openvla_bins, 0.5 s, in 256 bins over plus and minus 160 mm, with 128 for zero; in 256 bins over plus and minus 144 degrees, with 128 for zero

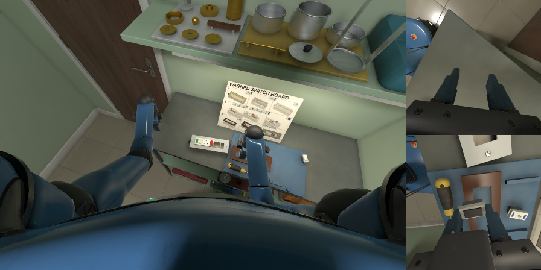R 221 100 861, 1 47 88, 25 -85 45, 44. L -276 -59 948, 0 47 88, -12 -88 47, 50. Base. Camera 1752, 0 -47 -88

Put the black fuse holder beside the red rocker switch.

42 87 150 128 126 125 81 128 128 128 128 128 128 136 128 128 128
